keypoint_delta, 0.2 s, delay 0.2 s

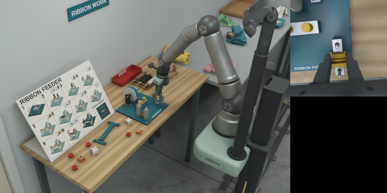R 90 1075 1554, -12 99 9, 58 0 82, 25. Base. Camera 1174, 1 58 81, 100 -1 0

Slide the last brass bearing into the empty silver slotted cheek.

R500543500504501504497501495
